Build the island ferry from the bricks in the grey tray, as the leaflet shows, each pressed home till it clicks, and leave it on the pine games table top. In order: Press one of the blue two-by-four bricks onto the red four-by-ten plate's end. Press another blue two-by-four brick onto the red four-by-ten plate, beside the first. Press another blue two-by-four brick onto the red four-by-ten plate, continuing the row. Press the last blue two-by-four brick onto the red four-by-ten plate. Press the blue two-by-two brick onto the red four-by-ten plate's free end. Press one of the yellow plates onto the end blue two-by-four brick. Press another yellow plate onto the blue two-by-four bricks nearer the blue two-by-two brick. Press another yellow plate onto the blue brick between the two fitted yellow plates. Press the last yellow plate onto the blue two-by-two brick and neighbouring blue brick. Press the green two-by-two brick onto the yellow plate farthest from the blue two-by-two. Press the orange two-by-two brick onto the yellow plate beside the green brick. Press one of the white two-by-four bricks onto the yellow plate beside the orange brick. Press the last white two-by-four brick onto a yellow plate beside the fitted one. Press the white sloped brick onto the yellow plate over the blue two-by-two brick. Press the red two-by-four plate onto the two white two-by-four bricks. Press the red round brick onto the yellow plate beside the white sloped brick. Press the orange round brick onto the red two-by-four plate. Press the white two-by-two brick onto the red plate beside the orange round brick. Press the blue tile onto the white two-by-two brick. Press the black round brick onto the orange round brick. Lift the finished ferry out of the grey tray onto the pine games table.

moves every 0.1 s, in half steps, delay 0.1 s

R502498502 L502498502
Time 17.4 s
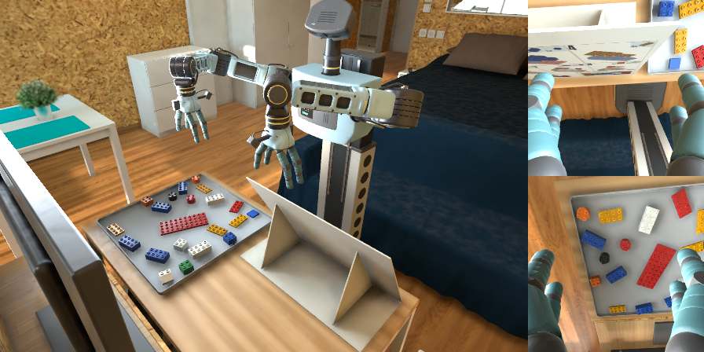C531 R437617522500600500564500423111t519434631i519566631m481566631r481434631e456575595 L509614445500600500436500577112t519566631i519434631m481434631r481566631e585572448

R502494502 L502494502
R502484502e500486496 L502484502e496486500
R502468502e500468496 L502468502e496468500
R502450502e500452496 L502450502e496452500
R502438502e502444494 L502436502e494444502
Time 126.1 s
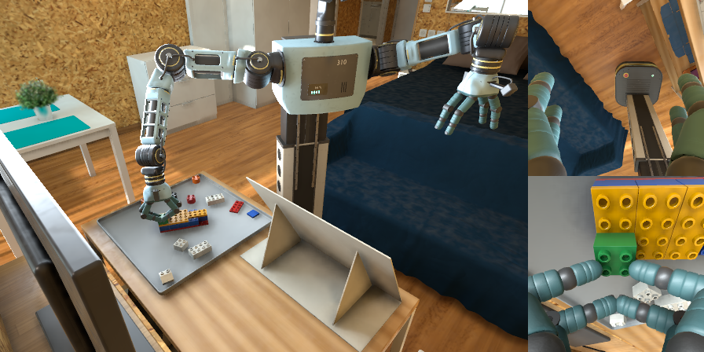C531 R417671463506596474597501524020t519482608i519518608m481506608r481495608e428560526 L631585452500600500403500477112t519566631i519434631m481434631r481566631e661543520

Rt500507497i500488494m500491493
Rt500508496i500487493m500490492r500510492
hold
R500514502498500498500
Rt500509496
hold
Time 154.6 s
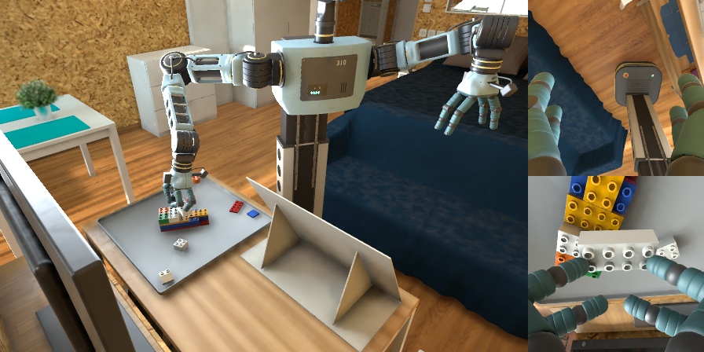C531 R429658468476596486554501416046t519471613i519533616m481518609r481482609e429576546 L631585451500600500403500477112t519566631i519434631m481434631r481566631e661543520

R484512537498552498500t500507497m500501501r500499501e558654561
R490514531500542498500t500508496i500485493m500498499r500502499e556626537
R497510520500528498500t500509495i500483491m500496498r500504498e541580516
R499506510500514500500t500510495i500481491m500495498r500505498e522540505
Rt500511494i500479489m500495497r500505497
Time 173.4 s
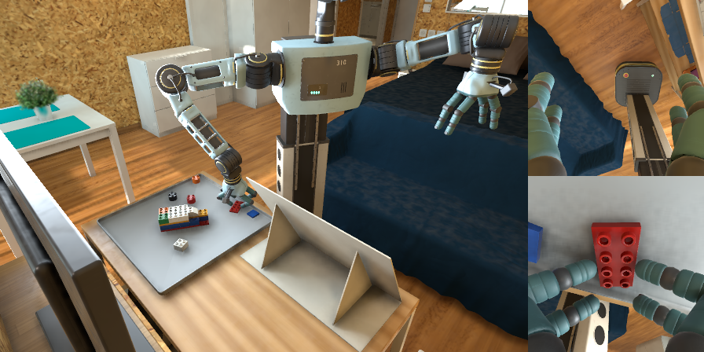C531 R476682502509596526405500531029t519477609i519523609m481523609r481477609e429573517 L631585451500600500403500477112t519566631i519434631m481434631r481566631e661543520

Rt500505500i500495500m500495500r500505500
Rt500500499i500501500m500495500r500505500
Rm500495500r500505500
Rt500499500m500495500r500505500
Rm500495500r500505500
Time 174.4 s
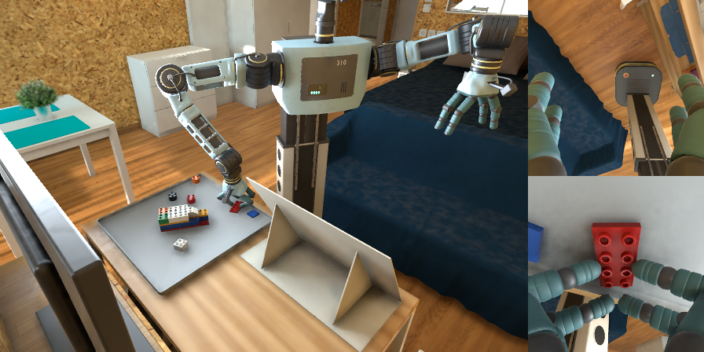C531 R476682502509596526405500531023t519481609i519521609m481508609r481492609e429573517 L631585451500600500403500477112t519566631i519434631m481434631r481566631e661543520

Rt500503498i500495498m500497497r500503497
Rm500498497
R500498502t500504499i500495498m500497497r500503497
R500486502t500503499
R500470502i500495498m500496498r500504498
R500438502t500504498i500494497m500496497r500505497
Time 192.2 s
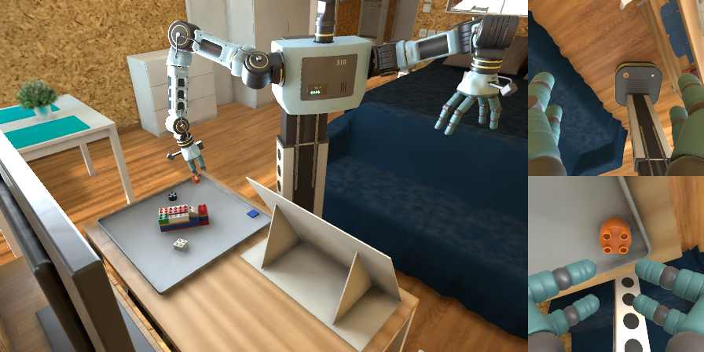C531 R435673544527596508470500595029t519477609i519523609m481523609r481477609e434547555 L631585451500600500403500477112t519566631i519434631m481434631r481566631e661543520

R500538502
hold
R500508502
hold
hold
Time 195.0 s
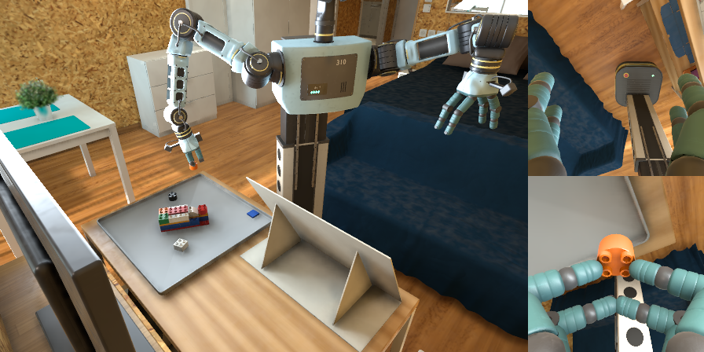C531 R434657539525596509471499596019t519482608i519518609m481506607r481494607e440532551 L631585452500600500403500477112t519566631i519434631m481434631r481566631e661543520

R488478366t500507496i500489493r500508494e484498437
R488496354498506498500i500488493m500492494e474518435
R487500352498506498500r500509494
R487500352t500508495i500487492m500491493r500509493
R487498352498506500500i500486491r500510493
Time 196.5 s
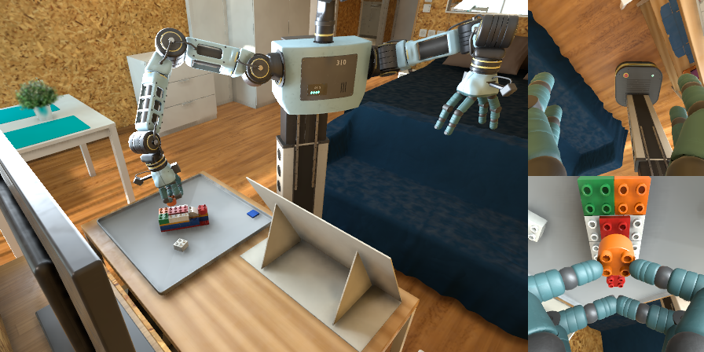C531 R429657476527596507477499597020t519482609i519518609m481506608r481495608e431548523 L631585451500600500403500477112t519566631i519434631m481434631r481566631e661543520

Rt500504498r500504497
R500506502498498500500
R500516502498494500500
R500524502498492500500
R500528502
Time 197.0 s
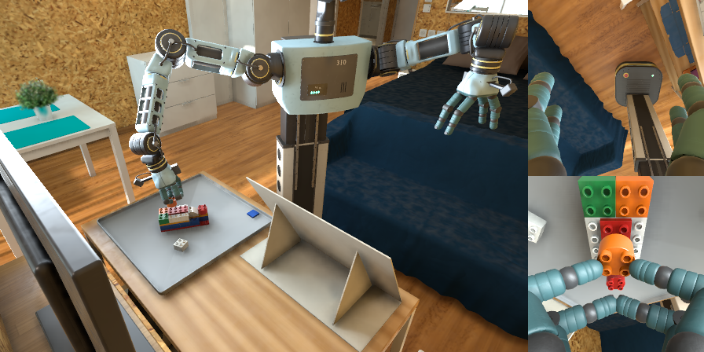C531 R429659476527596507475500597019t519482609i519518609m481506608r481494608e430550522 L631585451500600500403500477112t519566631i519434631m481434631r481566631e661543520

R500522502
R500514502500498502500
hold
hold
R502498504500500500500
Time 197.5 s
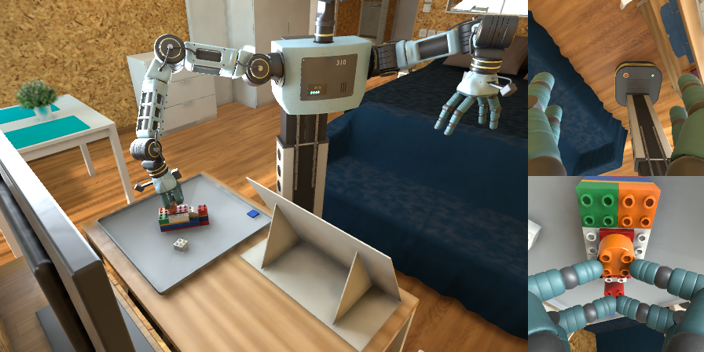C531 R428662476526596507473500596019t519482609i519518609m481506608r481494608e430552521 L631585451500600500403500477112t519566631i519434631m481434631r481566631e661543520

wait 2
R502498502
hold
R504500502498500502500
hold
R502502502
R500504502
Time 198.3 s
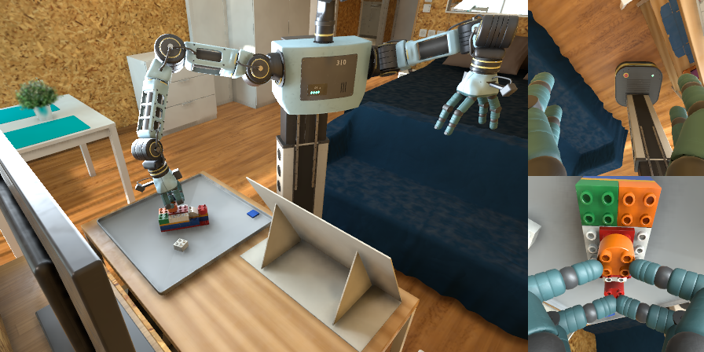C531 R429663476526596507473500596019t519482609i519518609m481506608r481494608e430552521 L631585451500600500403500477112t519566631i519434631m481434631r481566631e661543520

R502510504
R502514504
R502518504t500505497i500492495m500495496r500505496
R502518502t500506496i500491495m500494495r500507495
R502516502t500507496i500490494m500492494r500508494
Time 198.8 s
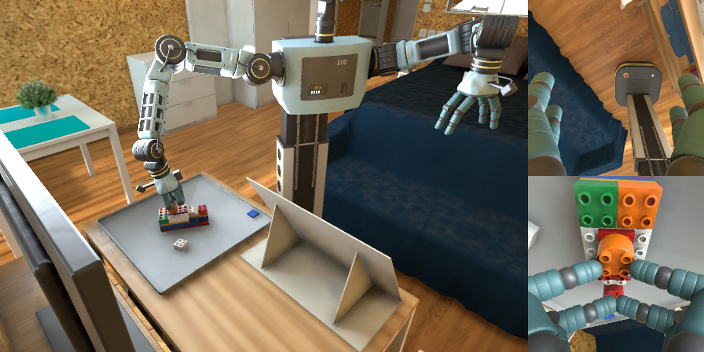C531 R429664476525597506473501596020t519482608i519518608m481506608r481494608e430553520 L631585452500600500403500477112t519566631i519434631m481434631r481566631e661543520

Rt500507496i500488493m500491493r500509493
Rt500508496i500487493r500509492
Rm500490492r500510492
Rt500509496
Rt500507497i500490495m500493494r500508494
R500506502t500502499i500496498m500498498r500503498
R500500502t500499500i500501500m500501500r500499500
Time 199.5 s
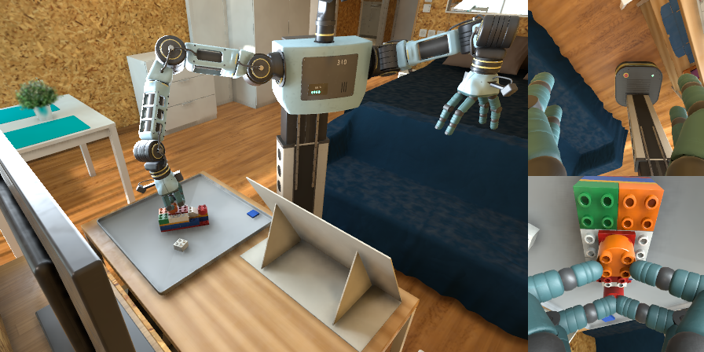C531 R429664476525597506473500596020t519482607i519519607m481506608r481494608e430553520 L631585452500600500403500477112t519566631i519434631m481434631r481566631e661543520

R500496502t500496500i500503500m500503500r500497500
R500492502t500495501i500505501m500505500r500495500
R500490504t500494502i500507503m500515500r500485500
R502486504t500498501i500504502m500514501r500486501
R502478504t500500501i500500501
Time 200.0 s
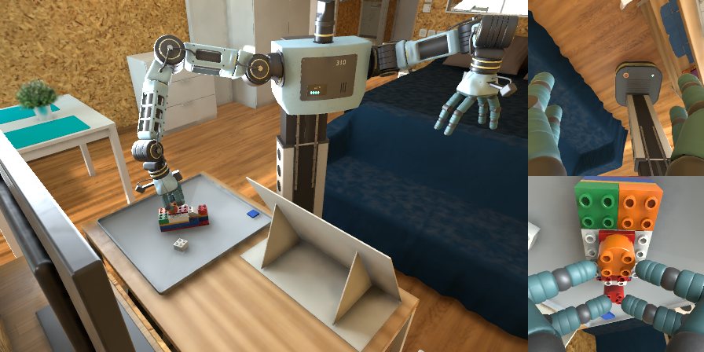C531 R429663476526596507473500596032t519476609i519524609m481518608r481482609e430552521 L630585451500600500403500477112t519566631i519434631m481434631r481566631e661543520

R504468498500504498500r500495500
R509454479500514498500m500502500
R517446453500530498500
R531458416500550500500r500499500
R542478387500568500500
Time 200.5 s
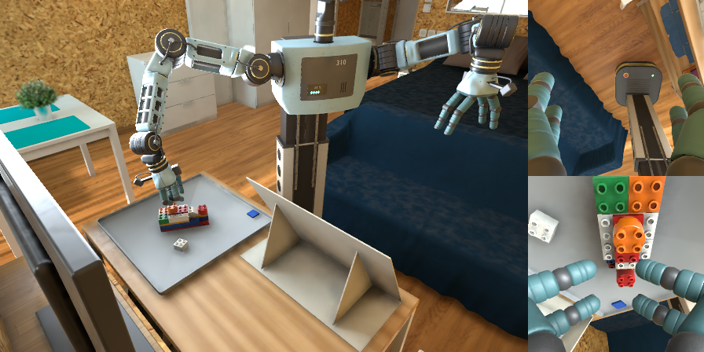C531 R432654467527596502493500600029t519477609i519523609m481523609r481477609e431548521 L631585452500600500403500477112t519566631i519434631m481434631r481566631e661543520

R545508377500574500500
R541532385500570498500
R531552412498554498500
R521564443498538500500
R512556469498522500500
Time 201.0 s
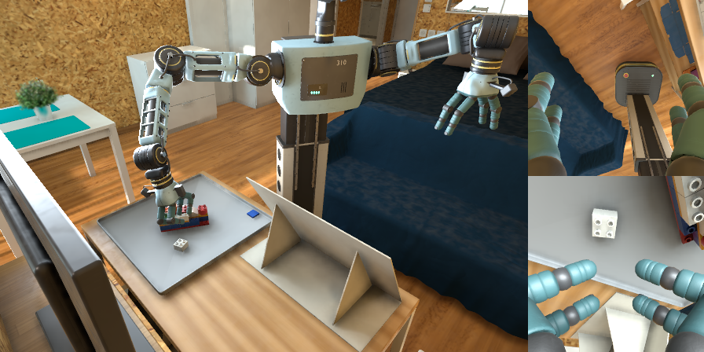C531 R439661447526596492533499594029t519477609i519523609m481523609r481477609e430563513 L630585451500600500403500477112t519566631i519434631m481434631r481566631e661543520

R507542486498512500500
R504522494
hold
R500502502498500502500
hold
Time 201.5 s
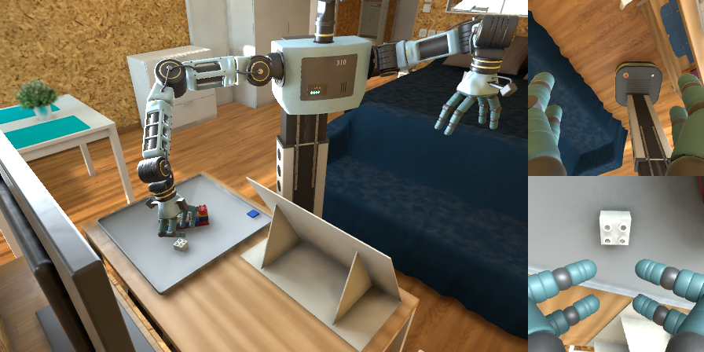C531 R440667444526596490538500592029t519477609i519523609m481523609r481477609e430568512 L631585451500600500403500477112t519566631i519434631m481434631r481566631e661543521

hold
R502510502500502500500
R502524502500504500500
R502542500500506500500
R500554502
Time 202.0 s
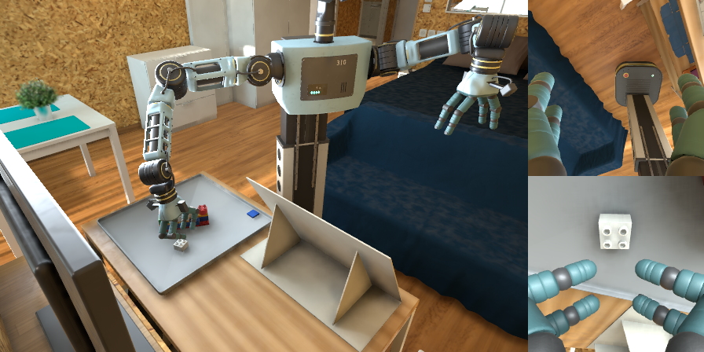C531 R439671444526596489540500592029t519477609i519523609m481523609r481477609e430571511 L631585451500600500403500477112t519566631i519434631m481434631r481566631e661543520

R500550502
R502538502
R502520502
R502508502498502502500
hold
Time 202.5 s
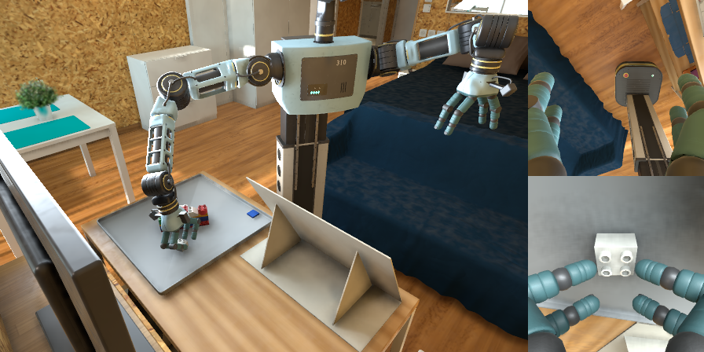C531 R439679444525596489541500591029t519477609i519523609m481523609r481477609e431578510 L631585451500600500403500477112t519566631i519434631m481434631r481566631e661543521

hold
R500498502500500500500
hold
hold
Rt500505500i500495500m500495500r500505500
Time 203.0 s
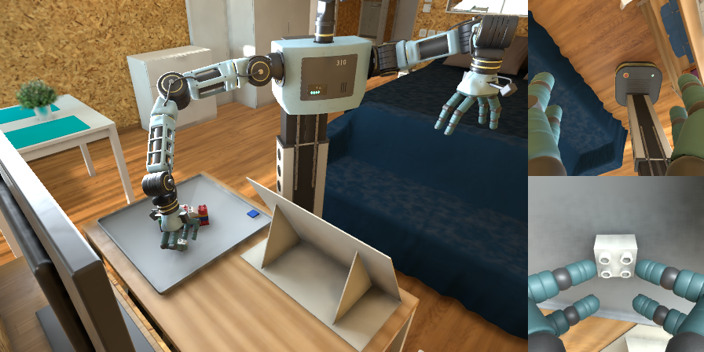C531 R439679444525596489541500591029t519477609i519523609m481523609r481477609e431578510 L631585451500600500403500477112t519566631i519434631m481434631r481566631e661543520

hold
Rt500505500i500495500m500495500r500505500
Rt500499500i500501500m500495500r500505500
R502498504i500501500m500495500r500505500
Rm500495500r500505500
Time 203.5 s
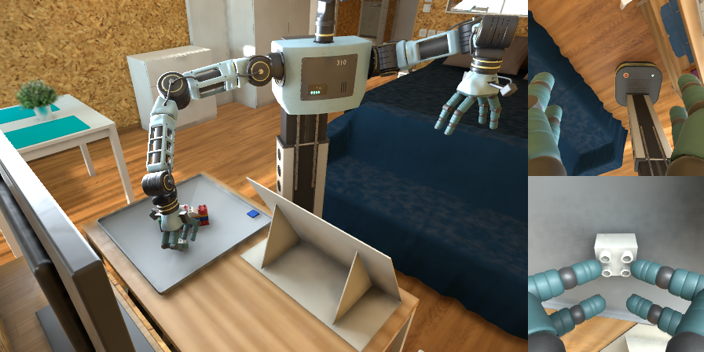C531 R439678444525596489541500591023t519480609i519520609m481515609r481484609e431578510 L631585451500600500403500477112t519566631i519434631m481434631r481566631e661543520

Rm500495500r500505500
Rm500495500r500505500
Rm500495500r500505500
Rm500495500r500505500
Rm500495500r500505500
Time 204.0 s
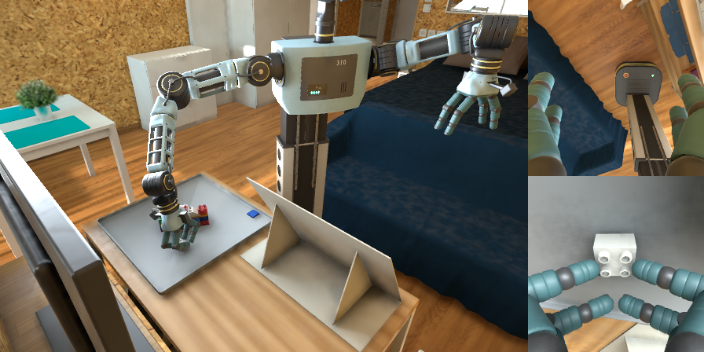C531 R439678444525596489541500591024t519480609i519520609m481508609r481492609e431577510 L631585451500600500403500477112t519566631i519434631m481434631r481566631e661543520

Ri500499500m500499500r500501500
Rt500503498i500495497m500498497r500503497
Rm500498497
R500496502t500503499i500496498m500497498
R500486502t500503499i500496499m500497498r500503498
R500472502i500496498m500496498
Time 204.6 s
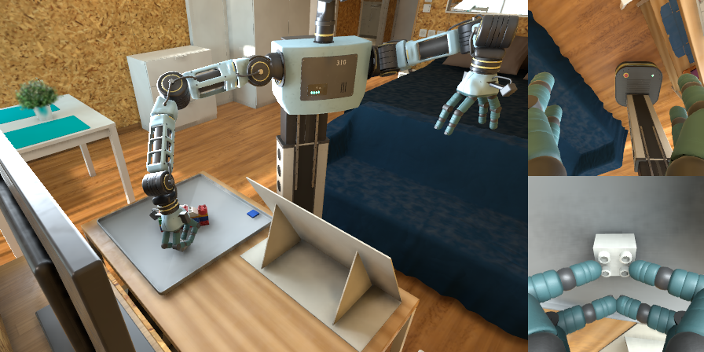C531 R439678444525596489541500591020t519481608i519518608m481506608r481494608e431577510 L631585451500600500403500477112t519566631i519434631m481434631r481566631e661543520

R502442502t500504498i500495497m500496497r500504497
R500416504500498500500i500494497m500495497r500505497
R501394516500492500500t500505498i500493496
R500388534500482500500i500492495m500494496r500506496e498402528
R496412572500462500500t500506497i500491495r500507496
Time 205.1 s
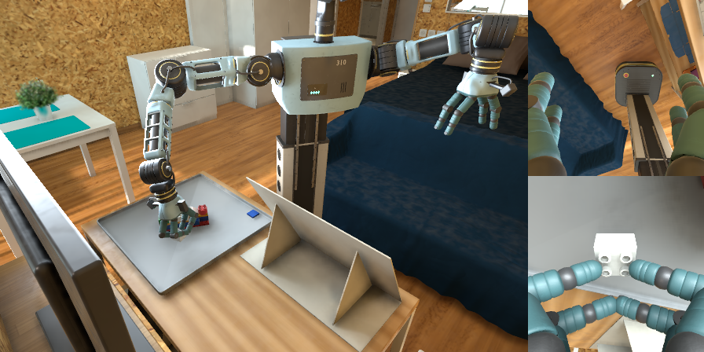C531 R439661446525596489538501593020t519482609i519518608m481506607r481494608e430561513 L631585451500600500403500477112t519566631i519434631m481434631r481566631e661543521

R492446607502442498500m500493495r500507495
R491478627502432498500t500507496i500490494m500492495r500508495
R491492625502432498500i500489493m500492494r500508494
R492502609502442498500
R493510589502452498500t500508495i500488492m500491493r500509493
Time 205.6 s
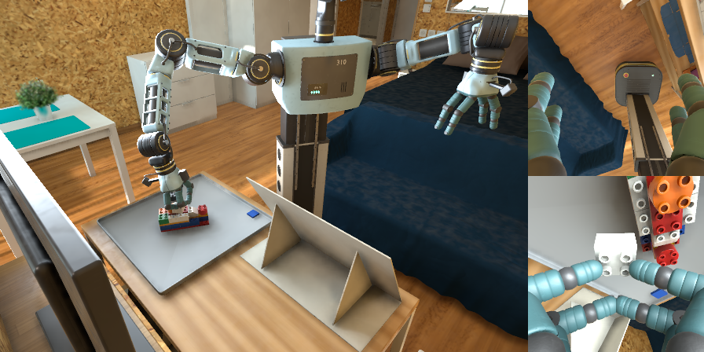C531 R437654469527596501495501600020t519482609i519518609m481505608r481495608e431546522 L631585452500600500403500477112t519566631i519434631m481434631r481566631e661543520

R496512562502466500500
R496512540502478500500i500486491m500490492r500510492
R499508522
hold
hold
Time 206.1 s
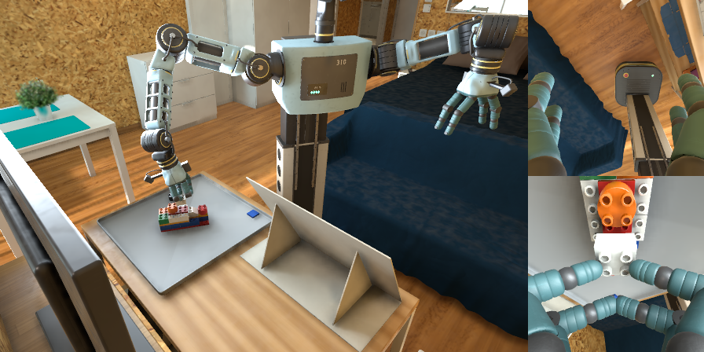C531 R437657478527596506478500598020t519482609i519518609m481505608r481495608e431545524 L631585451500600500403500477112t519566631i519434631m481434631r481566631e661543520

hold
hold
R502510502
R504520502
R502528502
R500526502
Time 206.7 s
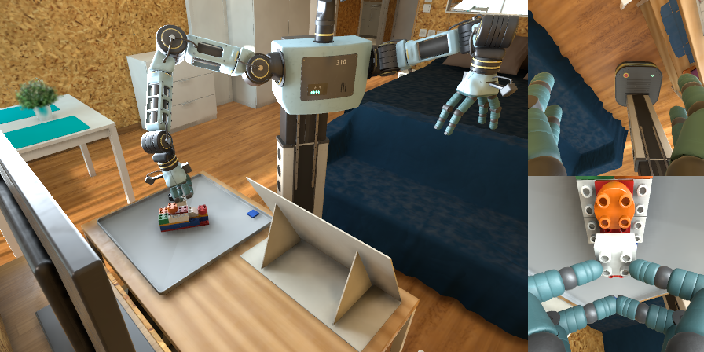C531 R437659478527596506478500598020t519482609i519518609m481505608r481495608e431547522 L631585451500600500403500477112t519566631i519434631m481434631r481566631e661543520

R498518502
hold
hold
hold
R502500502
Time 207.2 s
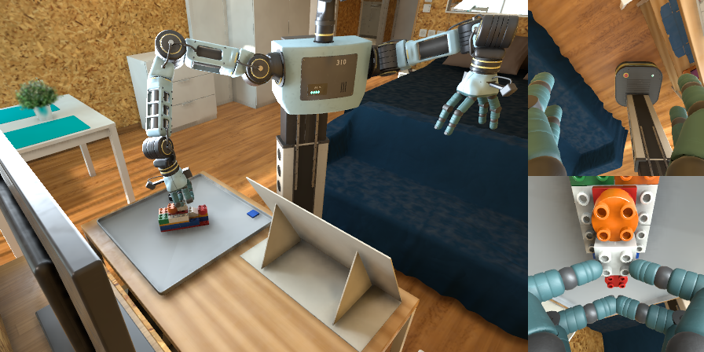C531 R437662478527596506478500598020t519482609i519518609m481505608r481495608e430549521 L631585451500600500403500477112t519566631i519434631m481434631r481566631e661543520

hold
R502504502
R500506502
R502510502
R502514502
R502518502
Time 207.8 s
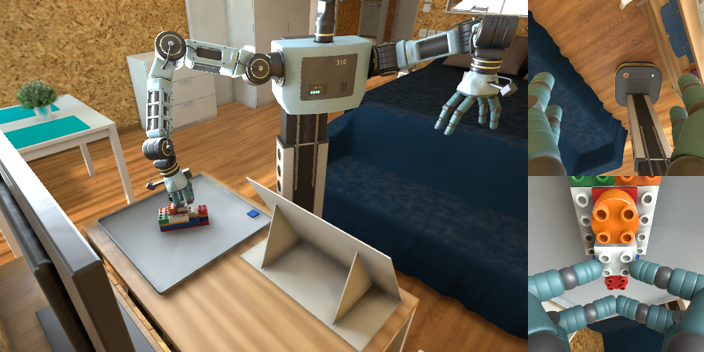C531 R437663478527596506478500598020t519482609i519518609m481505608r481495608e430550521 L631585452500600500403500477112t519566631i519434631m481434631r481566631e661543520

R502520502
hold
R502514502500498498500
hold
hold
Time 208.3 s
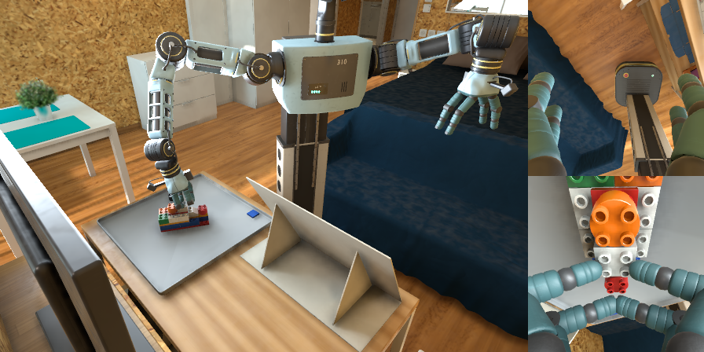C531 R437664478526597505478501598020t519482608i519518607m481505608r481495608e430551521 L631585452500600500403500477112t519566631i519434631m481434631r481566631e661543520

hold
R500506502t500504498i500493497m500495496r500505496
R500500502t500500501i500500501m500501500r500501500
R500498502t500498500i500502500m500502500r500498500
R500494502t500496500i500504500m500504500r500496500
R500492502t500493502i500507502m500512500r500487500
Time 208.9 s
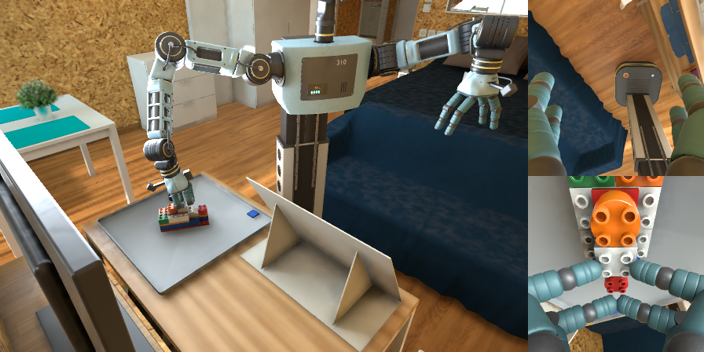C531 R437664478526596506478500597023t519480608i519520608m481508608r481492608e430550521 L631585451500600500403500477112t519566631i519434631m481434631r481566631e661543520

R500488502t500496502m500515501r500485501
R502478502t500499501i500502501
R508466504i500499500
R531452508500492500500i500499500r500497500
R559446517500484500500
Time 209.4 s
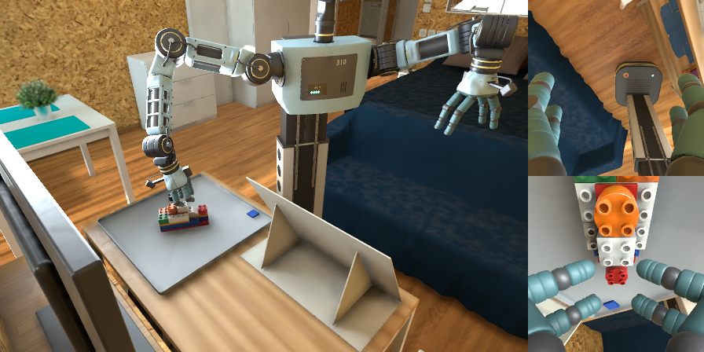C531 R438659478527596506477500597030t519477609i519523609m481522609r481478609e431546523 L630585451500600500403500477112t519566631i519434631m481434631r481566631e661543520

R595458522500474500500
R622478529500466500500e512476495
R640492532500462500500e507492484
R644498534502460498500
R644498534502460498500
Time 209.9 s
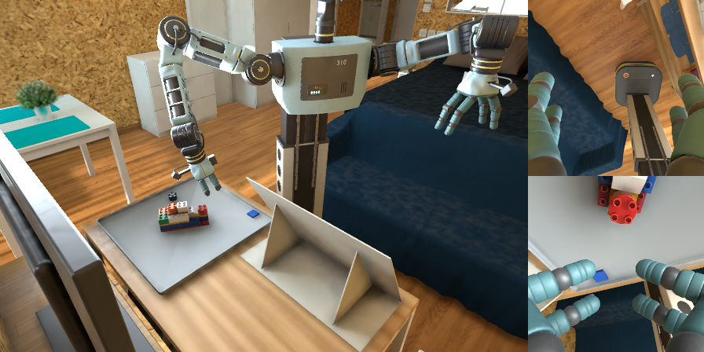C531 R466654484523596513451500587030t519477609i519523609m481523609r481477609e434540521 L631585451500600500403500477112t519566631i519434631m481434631r481566631e661543520

R642504532500460498500
R634522530500462498500
R620546527500466498500
R587566521500476498500
R553576513
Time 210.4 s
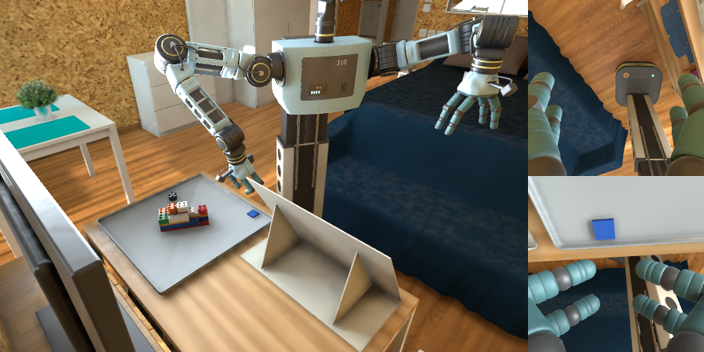C531 R490660490520596519432499573030t519477609i519523609m481523609r481477609e431558512 L631585451500600500403500477112t519566631i519434631m481434631r481566631e661543520

R526566506498494498500
R514548505
R508524506498498500500
R504510504
hold
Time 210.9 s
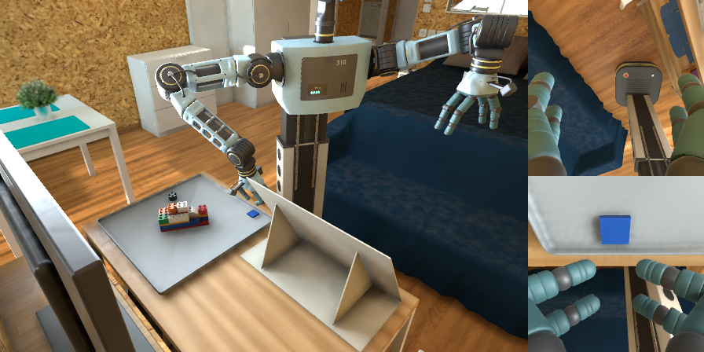C531 R494670491520596519430500571030t519477609i519523609m481523609r481477609e430571511 L631585451500600500403500477112t519566631i519434631m481434631r481566631e661543520

hold
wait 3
R498498502
R498498500
hold
hold
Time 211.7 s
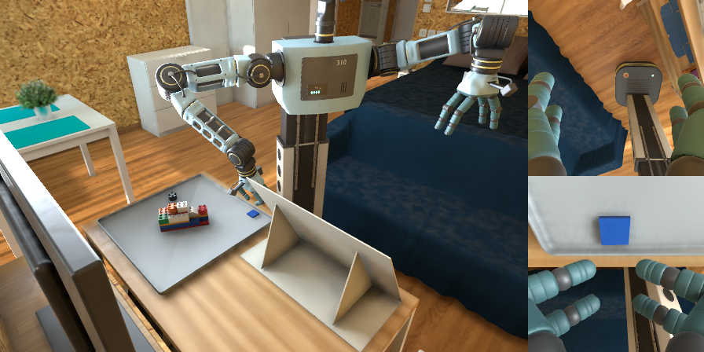C531 R493670490519596519430500571030t519477609i519523609m481523609r481477609e430571511 L631585451500600500403500477112t519566631i519434631m481434631r481566631e661543520

hold
R500512502
R500526502
R502546504
R500554502
R500550502
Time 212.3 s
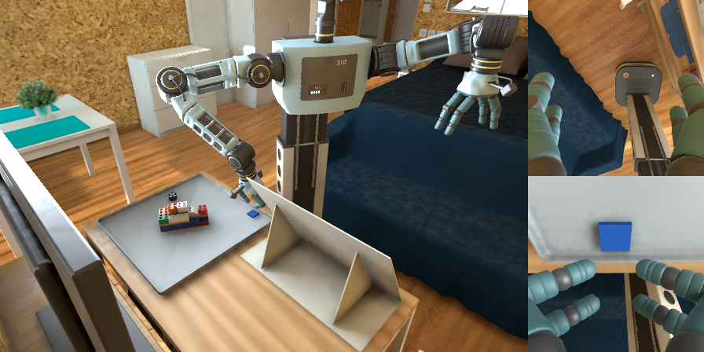C531 R494675490520596519430500571030t519477609i519523609m481523609r481477609e431578512 L631585451500600500403500477112t519566631i519434631m481434631r481566631e661543520

R500538502
R500522502
hold
hold
hold
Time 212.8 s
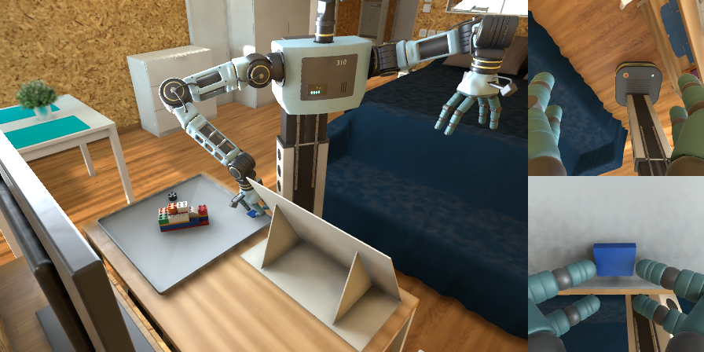C531 R493682490520596519430500571030t519477609i519523609m481523609r481477609e431582512 L631585451500600500403500477112t519566631i519434631m481434631r481566631e661543520

R502498502t500505500i500495500m500495500r500505500
hold
Rt500505500i500495500m500495500r500505500
Rt500501500i500499500m500495500r500505500
R500500502t500499500i500501500m500495500r500505500
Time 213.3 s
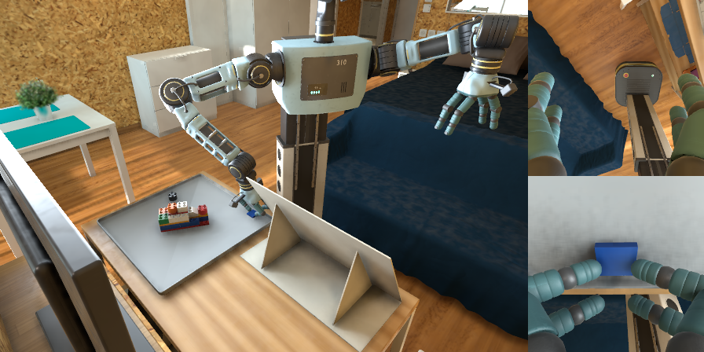C531 R494682490519596519430500571022t519481609i519520609m481516609r481484609e431582512 L631585451500600500403500477112t519566631i519434631m481434631r481566631e661543520

Rm500495500r500505500
Rm500495500r500505500
Rm500495500r500505500
Rm500495500r500505500
Rm500495500r500505500
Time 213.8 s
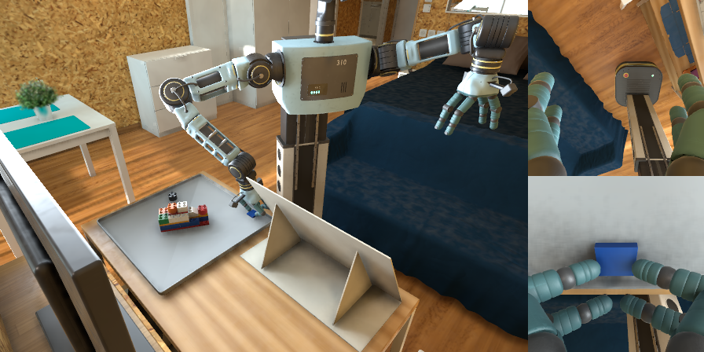C531 R494682490519596519430500571024t519480609i519520609m481510609r481490609e431582512 L631585451500600500403500477112t519566631i519434631m481434631r481566631e661543520

Rm500495500r500505500
Rt500501499i500498499m500499499r500501499
Rt500503498i500495497m500498497r500503497
Ri500495498m500498497r500502497
R500498502t500503499m500497498r500503498
R500486502i500496498m500497498r500503498
R500470502t500503499i500495498m500496498
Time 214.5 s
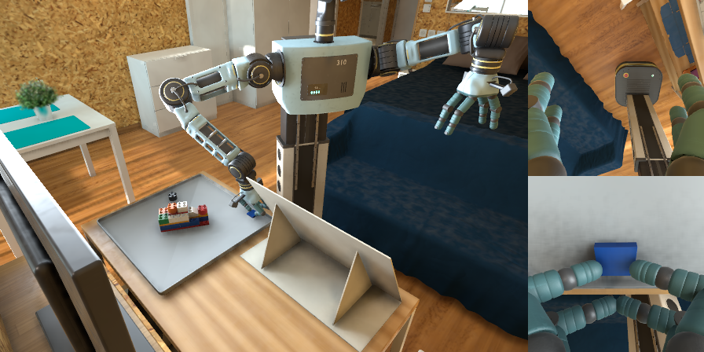C531 R493682491519596519430500571020t519482608i519518608m481506608r481494608e431582512 L631585451500600500403500477112t519566631i519434631m481434631r481566631e661543520

R500438502t500504498r500504497
R498410500
R492386500500502500500i500494497m500495497r500505497
R480378499502506500500t500505497i500492495m500494496r500506496
R446402493502516500500i500491494m500494495
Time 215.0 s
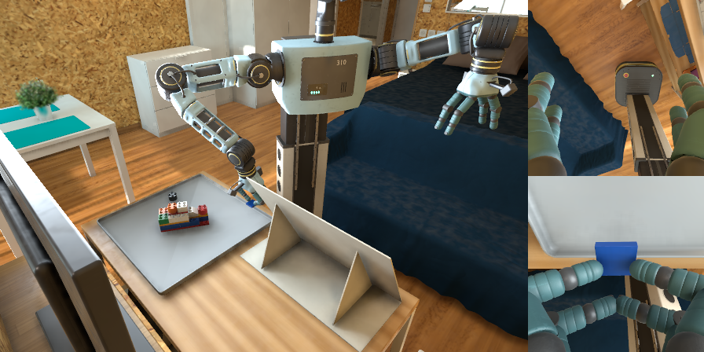C531 R493665490519596518430501572020t519482608i519518609m481506608r481494608e430561511 L631585451500600500403500477112t519566631i519434631m481434631r481566631e661543520

R409438483502526500500t500506497i500490494m500493495r500507495
R380470475502534498500r500508495
R366488472500538498500t500507496i500489493m500492494r500508494
R360496472500538500500t500506496i500490494m500493495r500507495
R360498474500538500500t500504499i500494497m500496498r500504498
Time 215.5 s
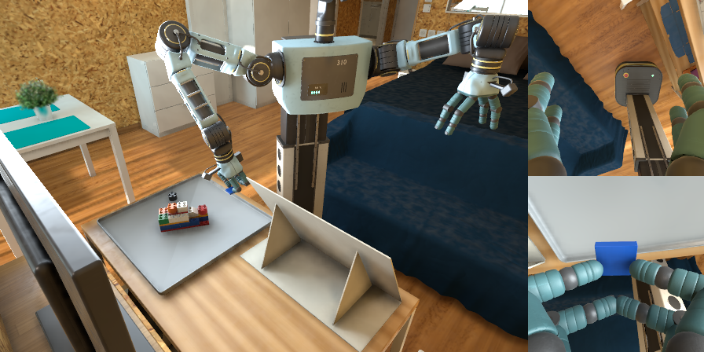C531 R472654486524596515447500585020t519482608i519518609m481505607r481495607e434540519 L631585451500600500403500477112t519566631i519434631m481434631r481566631e661543520

R364498474500538502500t500504498i500493496m500496497r500504497
R372500475500536502500t500505497i500491495m500494496r500506496
R389504478500530502500t500504498i500493496m500495497r500505497
R409508483500526502500t500505497i500491495m500494496r500506496
R435512490500518502500t500506496i500490494m500493495r500507495
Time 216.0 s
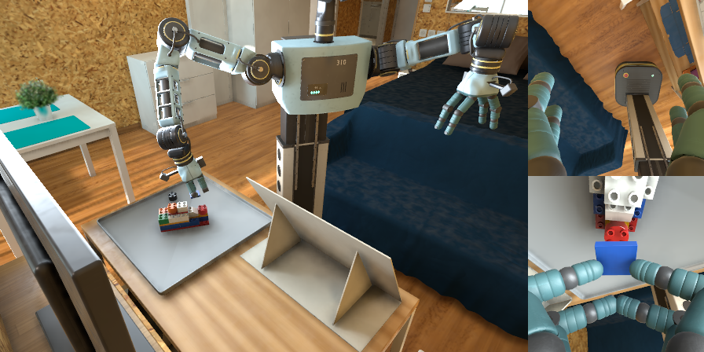C531 R444655480527596508471500596020t519482609i519518609m481506608r481494608e432543523 L631585451500600500403500477112t519566631i519434631m481434631r481566631e661543520

R460512494500512502500t500507495i500489493m500492493r500508493
R480508497t500508495i500488492m500491493r500509493
Rt500505497i500491495m500494496r500506496
Rt500504498i500493496m500496497r500504497
hold
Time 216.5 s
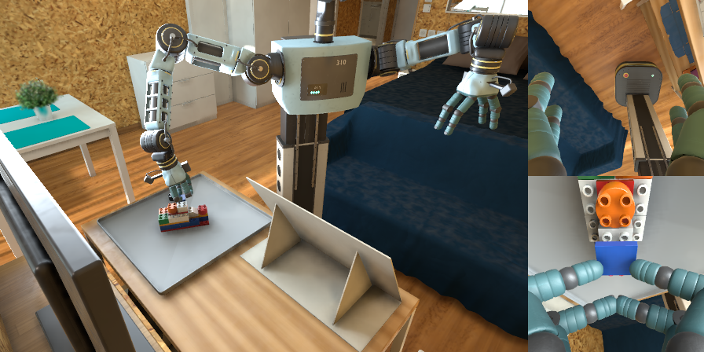C531 R436657478527596506478500597020t519482609i519518609m481506608r481494608e432545523 L631585451500600500403500477112t519566631i519434631m481434631r481566631e661543520

Rm500496497r500504497
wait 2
R502508502
R504516502498500502500
R504520502
R504518502
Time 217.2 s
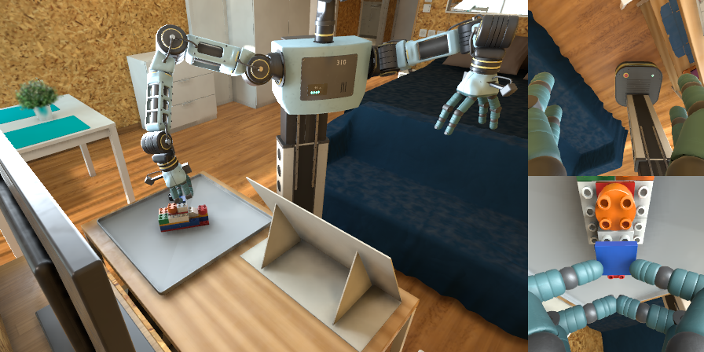C531 R437659478526596506478500597020t519482609i519518609m481506608r481494608e431546522 L631585451500600500403500477112t519566631i519434631m481434631r481566631e661543520

R502512502
hold
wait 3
R500500504
R500504504
R500506502
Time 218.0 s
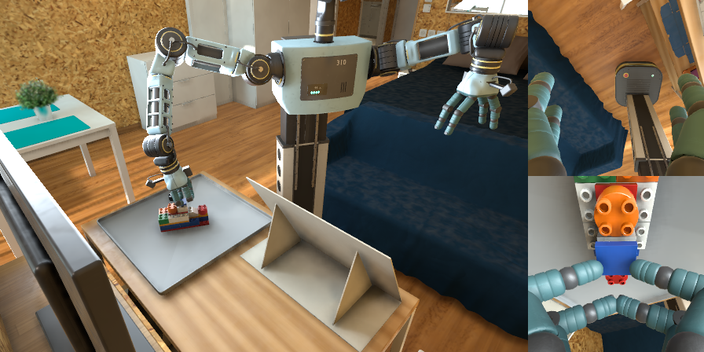C531 R437661478526596506478500597020t519482609i519518609m481506608r481494608e431547521 L631585451500600500403500477112t519566631i519434631m481434631r481566631e661543520

R502510502
R502514502m500495497
R502518502500498500500t500505497i500491495m500494496r500506496
R502520502t500506497i500490495m500493495r500507495
Rt500507496i500489493m500492493r500508493
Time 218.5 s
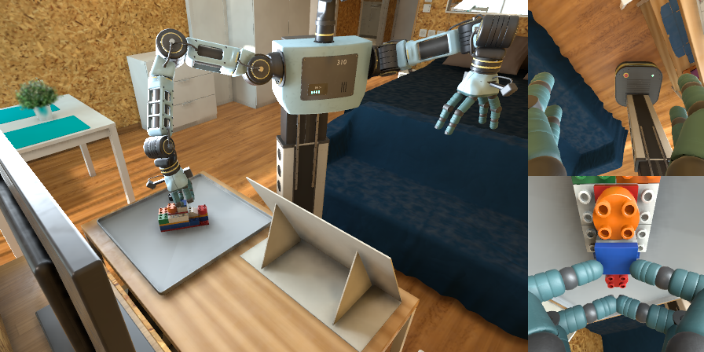C531 R437663478525597505477501597020t519482608i519519608m481506608r481494608e431549520 L631585452500600500403500477112t519566631i519434631m481434631r481566631e661543520

Ri500488493m500491492r500509492
R502514504502500498500t500508496i500487493m500490492r500510492
Rt500508496
R502512504
hold
